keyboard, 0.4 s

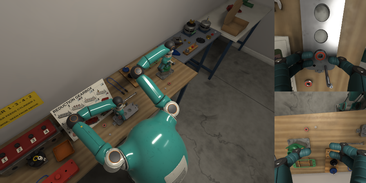R 240 938 906, 0 100 0, -73 0 -68, 42, tips 0 -30 130, 12 29 131, -12 29 131. L -113 1161 586, 1 100 0, 68 -1 -73, 34, tips 0 27 130, 12 -24 131, -12 -24 131. Base. Camera 1195, 2 81 59, 100 -2 0

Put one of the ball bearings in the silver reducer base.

L> r2 x13 thumb 0 -9 -1 index 0 8 0 middle 0 8 0
